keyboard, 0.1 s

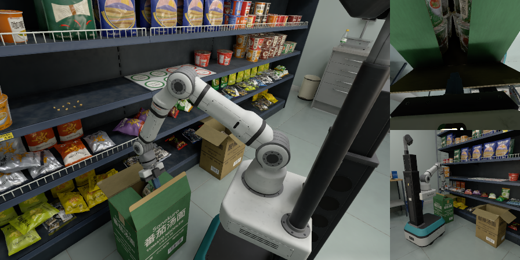R -109 783 718, 36 87 -35, 69 1 73, 0. Base. Camera 1330, 4 52 85, 100 -8 0

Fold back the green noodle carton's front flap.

> d14 f3 s14 i1 j1
